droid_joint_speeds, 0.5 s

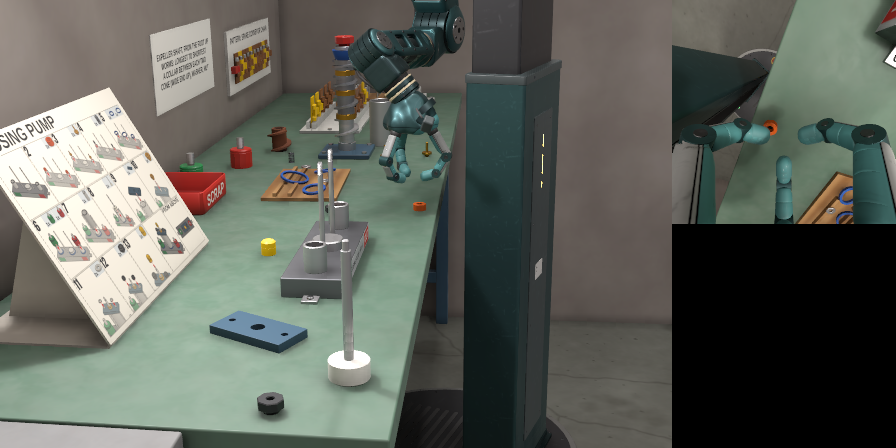R joints -85 -23 118 39 -104 79, 26 147 62, 0 1 -100, 98 21 0, 35, tips 0 -26 136, 22 13 136, -23 13 137. Torso joints 801. Base. Camera -621 1630 477, 46 -84 -29, -88 -47 -3

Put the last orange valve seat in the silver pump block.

[-0.06, -0.08, -0.06, -0.04, 0.02, -0.19, 0.76, 0.000, 0.000, 0.000, 0.000, 0.000, 0.000, 0.000, 0.000, 0.000, 0.000, 0.000, 0.000, 0.000]
